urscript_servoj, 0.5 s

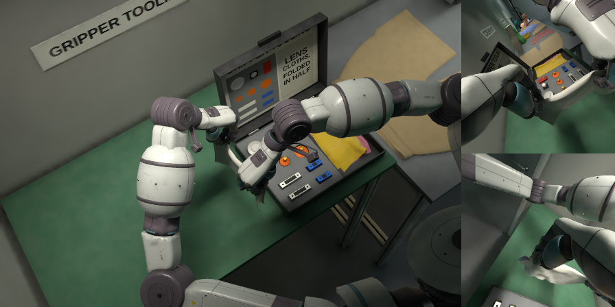R joints 142 5 -84 93 116 -61 -17, 544 324 207, 1 -2 -100, -26 97 -3, 0, tips 21 49 154, 30 64 155, 6 61 155. L joints 110 62 -41 92 109 -94 -35, 711 376 227, 0 -4 -100, -34 94 -4, 0, tips 21 -52 151, 31 -67 154, 6 -65 152. Torso joints 285. Base. Camera -41 510 1490, 48 -10 -87, -27 -96 -4
servoj([2.4787, 0.0841, -1.4744, 1.6281, 2.0260, -1.0708, -0.2956]) # right
rq_move(255) # right
set_thumb([0.021, 0.049, 0.154]) # right
set_index([0.030, 0.064, 0.155]) # right
set_middle([0.006, 0.061, 0.155]) # right
servoj([1.9119, 1.0772, -0.7150, 1.6141, 1.9054, -1.6483, -0.6182]) # left
rq_move(255) # left
set_thumb([0.021, -0.052, 0.151]) # left
set_index([0.031, -0.067, 0.154]) # left
set_middle([0.006, -0.065, 0.152]) # left
set_torso([0.285])
set_base([0.000, 0.000, 0.0000])

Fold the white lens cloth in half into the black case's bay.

servoj([2.4624, 0.2113, -1.4616, 1.7002, 2.0444, -1.1309, -0.3557]) # right
set_thumb([0.024, 0.076, 0.144]) # right
set_index([0.029, 0.046, 0.147]) # right
set_middle([0.007, 0.053, 0.150]) # right
servoj([1.9261, 0.9778, -0.7313, 1.6374, 1.8632, -1.5910, -0.5364]) # left
set_thumb([0.023, -0.067, 0.145]) # left
set_index([0.029, -0.055, 0.148]) # left
set_middle([0.006, -0.063, 0.151]) # left
set_base([0.000, 0.000, -0.0003])
